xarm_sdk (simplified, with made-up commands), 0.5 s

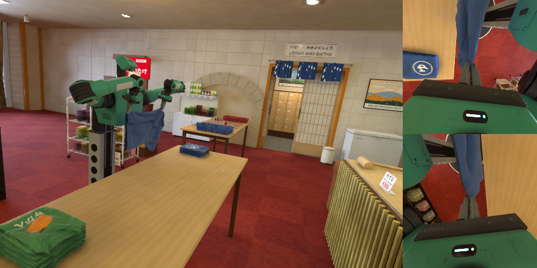R 294 -215 399, -26 1 -96, 96 -1 -26, 3. L 297 217 400, -26 1 -97, -97 1 26, 4. Base. Camera 1246 -1415 593, -33 92 -20, 93 35 10
right.set_servo_cartesian([294.4, -214.5, 398.6, -164.7, -0.2, 89.2])
right.set_gripper_position(25)
left.set_servo_cartesian([296.7, 217.2, 400.1, 165.2, 0.2, -90.7])
left.set_gripper_position(29)
base.move(0.0, 0.0, 0.0)

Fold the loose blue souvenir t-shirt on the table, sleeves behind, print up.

right.set_servo_cartesian([321.2, -214.2, 376.7, -164.6, -0.2, 89.3])
right.set_gripper_position(9)
left.set_servo_cartesian([323.1, 217.2, 378.6, 165.1, 0.3, -90.6])
left.set_gripper_position(7)
base.move(0.1, 0.1, 0.0)
